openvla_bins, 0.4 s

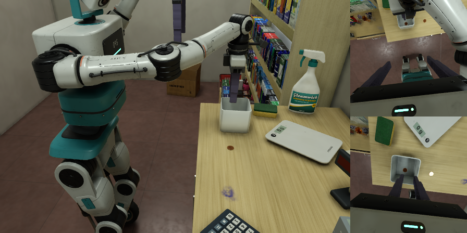R 214 -74 966, 2 86 51, -13 51 -85, 35. L 17 -286 900, 2 86 51, -12 51 -85, 128. Camera 573, -2 -86 -51

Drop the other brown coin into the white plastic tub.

119 169 82 128 128 128 85 128 128 128 128 128 128 255
